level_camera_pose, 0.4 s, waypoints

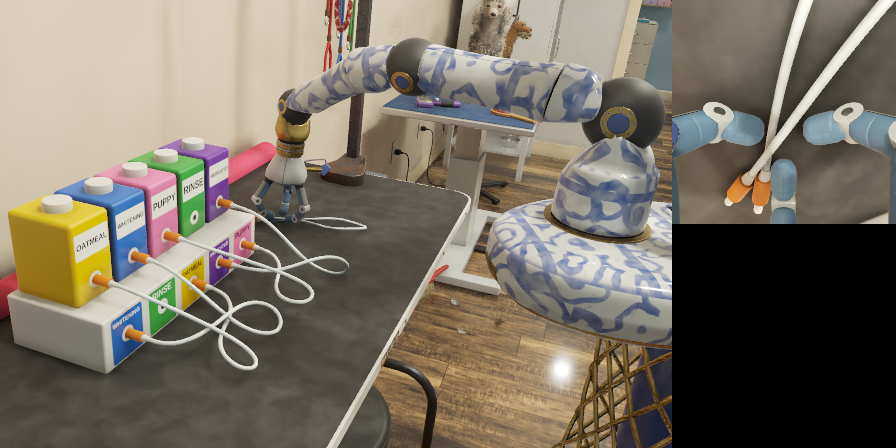R -85 569 1308, -9 100 -3, -11 -4 -99, 30, tips 0 -23 133, 20 11 133, -20 11 133. Base. Camera 582, 3 40 92, 100 -7 0
R479642577491600497489496401030t500500500i500500500m500500500 B500500500

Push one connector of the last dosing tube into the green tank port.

R479644577491600497489496401030
